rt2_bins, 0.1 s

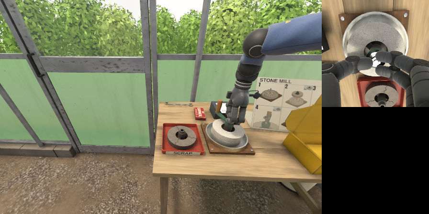R 691 -272 925, -1 0 -100, -100 4 1, 3, tips 0 -16 158, 15 9 160, -15 11 160. Base. Head 7 32. Camera 144 6 1331, 84 10 -54, 12 -99 0

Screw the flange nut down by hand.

0 128 128 128 128 128 92 255 128 128 128 128 128 128 128 128 128 128 128 128 128 128
